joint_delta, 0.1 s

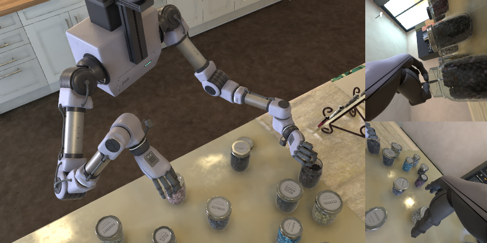R joints 27 41 132 -136 111 -151, 423 -257 299, 0 0 -100, 100 0 0, 96, tips 15 -12 123, 26 105 124, 5 106 125, -16 106 122, -40 102 103. L joints 31 10 64 101 -37 -156, 755 212 147, 99 3 -16, -9 93 -36, 0, tips 15 -36 109, 21 -53 110, 5 -44 67, -12 -42 59, -28 -39 54. Torso joints 590. Base. Camera 954 -699 1335, -46 48 -75, 77 63 -6

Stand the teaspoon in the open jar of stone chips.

L500500499502500498502t500504500i500496500m500500500r500500500l500500500 B500500500
